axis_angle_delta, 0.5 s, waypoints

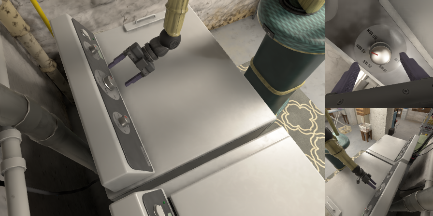R 731 -84 112, 92 -1 -40, -34 51 -79, 83. Camera 773 431 783, -17 -42 -89, -91 42 -3

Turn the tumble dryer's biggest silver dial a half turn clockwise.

position: -7.0 0.1 3.1
